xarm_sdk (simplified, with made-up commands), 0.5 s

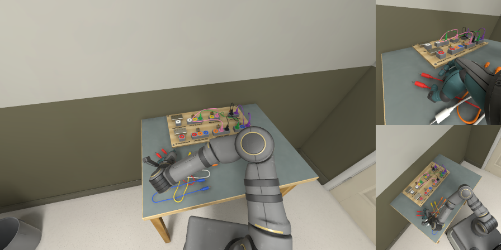R 399 337 34, 41 55 -73, 80 -60 1, 16, tips 14 19 91, 14 60 91, 6 37 62. Base. Camera 20 171 654, 69 10 -71, 15 -99 0
arm.set_servo_cartesian([399.3, 336.9, 33.6, 179.6, -43.2, 53.5])
arm.set_gripper_position(170)
arm.move_thumb(14.0, 19.5, 90.5)
arm.move_index(13.9, 59.7, 91.3)
arm.move_middle(5.6, 36.8, 61.9)
base.move(0.0, 0.0, 0.0)

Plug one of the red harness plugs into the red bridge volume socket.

arm.set_servo_cartesian([414.1, 370.2, 14.1, 179.6, -43.2, 53.5])
arm.set_gripper_position(137)
arm.move_thumb(14.0, 21.8, 90.0)
arm.move_index(14.1, 56.1, 90.8)
arm.move_middle(5.6, 36.8, 62.0)
